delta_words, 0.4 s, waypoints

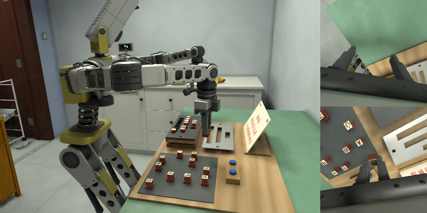R 152 330 814, 0 100 0, 51 0 86, 16. L 197 295 1337, 0 100 0, 56 0 -83, 80. Base. Camera 448, -1 28 96, 100 5 0

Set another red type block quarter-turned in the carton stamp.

R left 14 up 8 away 98 cw 47 close 10 L right 0 tipaway 0 B500500500
